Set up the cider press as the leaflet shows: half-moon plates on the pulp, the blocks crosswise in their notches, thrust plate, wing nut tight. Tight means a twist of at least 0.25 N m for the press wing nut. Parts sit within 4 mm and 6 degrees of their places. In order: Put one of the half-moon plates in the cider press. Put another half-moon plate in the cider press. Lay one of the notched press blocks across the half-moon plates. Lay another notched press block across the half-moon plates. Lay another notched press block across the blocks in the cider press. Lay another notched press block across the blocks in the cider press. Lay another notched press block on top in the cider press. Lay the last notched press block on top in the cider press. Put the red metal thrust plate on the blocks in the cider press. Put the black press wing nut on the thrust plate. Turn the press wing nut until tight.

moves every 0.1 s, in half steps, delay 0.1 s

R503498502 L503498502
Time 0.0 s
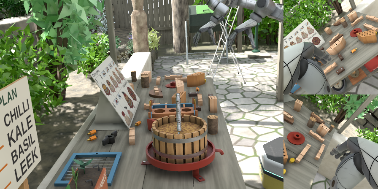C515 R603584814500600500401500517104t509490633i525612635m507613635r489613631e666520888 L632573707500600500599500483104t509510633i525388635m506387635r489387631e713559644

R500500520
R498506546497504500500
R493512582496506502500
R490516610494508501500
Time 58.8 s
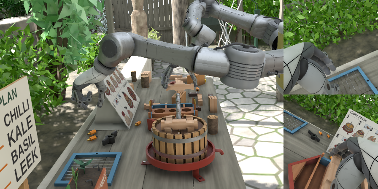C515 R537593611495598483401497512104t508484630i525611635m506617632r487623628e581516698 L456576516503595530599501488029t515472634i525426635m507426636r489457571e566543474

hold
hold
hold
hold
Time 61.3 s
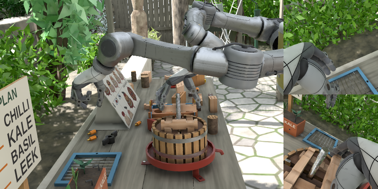C515 R528592536496599484401498513104t508484630i525611635m506617632r487623628e566522626 L456576517503595530599501488029t515472634i525426635m507426636r489457571e564543474

hold
hold
hold
hold
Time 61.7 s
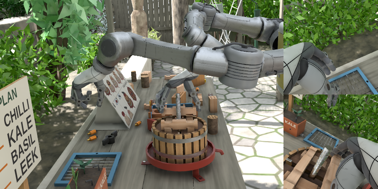C515 R528593536495598483401497513104t508484630i525611635m506617632r487623628e566523626 L456576517503595530599501488029t515472634i525426635m507426636r489457571e564543474

R503502500506500499500
R502504497508498499500
R502506494510498497500
R502508497510498497500
R503510500
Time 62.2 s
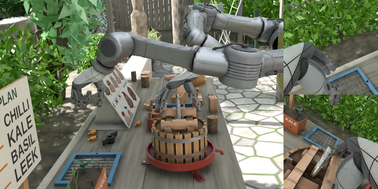C515 R527594535497599489401498512104t508484630i525611635m506617632r487623628e566524622 L456576517503595530599501488029t515472634i525426635m507426636r489457571e564543474

R502512501
R502512501
R503510502
R503506502
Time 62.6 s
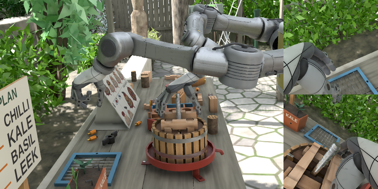C515 R527597535497599490401499511104t508484630i525611635m506617632r487623628e566525621 L456576517503595530599501488029t515472634i525426635m507426636r489457571e564543474

R503504502
hold
R503500502
hold
